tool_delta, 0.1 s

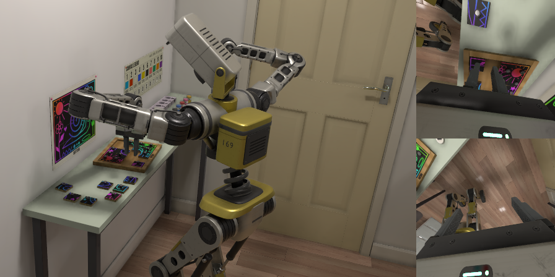R 119 648 1997, 0 100 0, 65 0 76, 110. L -229 828 1745, 1 100 5, -97 -1 25, 26. Base. Camera 904, 3 39 92, 100 -9 0

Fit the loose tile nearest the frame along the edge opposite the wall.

R500500500500500500500 L551479500499503469500
